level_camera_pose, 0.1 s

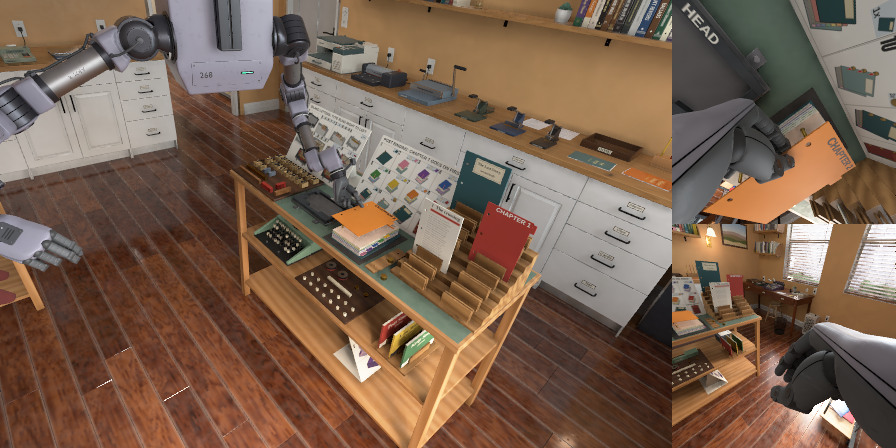R -514 559 642, 32 85 42, 91 -15 -39, 13, tips 15 33 124, 22 61 125, 5 61 125, -11 40 66, -27 38 59. L 161 781 1274, 67 21 -71, 14 -98 -15, 0, tips 15 -41 123, 21 -51 125, 5 -51 125, -12 -43 55, -28 -40 51. Base. Camera 867, 5 56 82, 100 -8 0
R372640411532585542591485461013t500500500i500500500m500500500r500500500l500500500 L540695568567521429514402485000t500500500i500500500m500500500r500500500l500500500 B500500500

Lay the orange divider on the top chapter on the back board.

R372640411532585542591485461014i500501500 L540697569567523430514403483000t505468482i498521489m500515491
